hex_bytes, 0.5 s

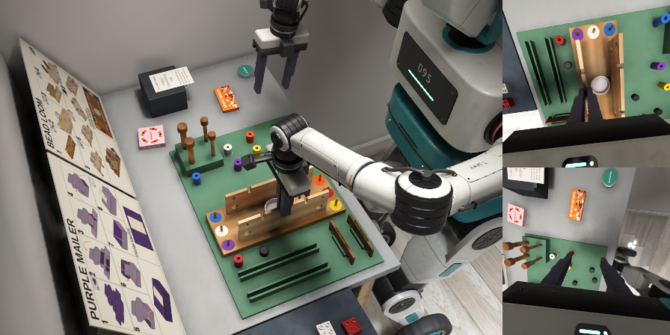R 54 960 1059, -13 99 -6, 91 15 38, 70. L 75 1022 708, 0 100 0, -39 0 92, 7. Base. Camera 1114, 0 78 63, 100 0 0

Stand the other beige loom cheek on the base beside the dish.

8008008008008008007367FD7FE7F9800800800D3A800800800
